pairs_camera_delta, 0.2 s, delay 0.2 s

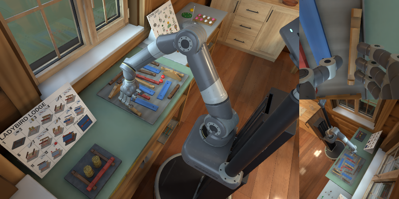R -120 8 1247, -4 66 75, -66 55 -52, 23, tips 0 -24 176, 30 22 178, 0 22 178, -30 22 178. Base. Camera 1025, 4 -66 -75

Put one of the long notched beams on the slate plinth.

position x=-4 y=+17 z=+14 rotation rx=+0.0 ry=-0.1 rz=+0.0 grip=+1 thumb thumb_x=+0 thumb_y=+0 thumb_z=+0 index index_x=+0 index_y=+0 index_z=+0 middle middle_x=+0 middle_y=-1 middle_z=+0 ring ring_x=+0 ring_y=+0 ring_z=+0 | base forward=+0 left=+0 turn_left=+0.0
